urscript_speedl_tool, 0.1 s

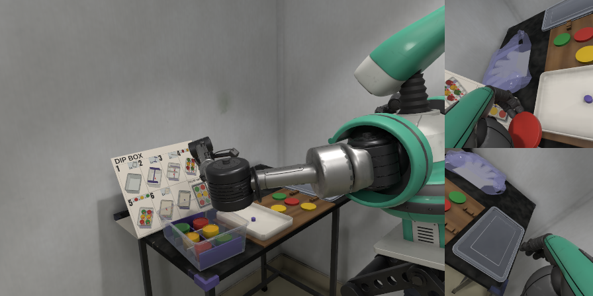R 560 342 1238, -1 100 1, -66 -1 75, 96, tips 15 -12 123, 21 106 124, 4 106 125, -13 107 122, -28 104 102. L -43 421 1038, 0 100 1, -20 1 -98, 54, tips 15 -12 125, 24 -81 125, 6 -81 125, -10 -42 56, -22 -41 51. Base. Camera 1341, -1 24 97, 100 5 0

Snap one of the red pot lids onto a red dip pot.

speedl(in_tool([0.000, 0.000, 0.000, 0.00, 0.00, 0.00]), a=5) # right
rq_move(0) # right
set_thumb([0.000, 0.000, 0.000]) # right
set_index([0.000, 0.000, 0.000]) # right
set_middle([0.000, 0.000, 0.000]) # right
set_ring([0.000, 0.000, 0.000]) # right
set_little([0.000, 0.000, 0.000]) # right
speedl(in_tool([-0.132, 0.155, -0.005, 0.02, 0.00, 0.15]), a=5) # left
rq_move(152) # left
set_thumb([0.000, 0.000, 0.000]) # left
set_index([0.000, 0.000, 0.000]) # left
set_middle([0.000, 0.000, 0.000]) # left
set_ring([0.000, 0.000, 0.000]) # left
set_little([0.000, 0.000, 0.000]) # left
set_base([0.000, 0.000, 0.00])
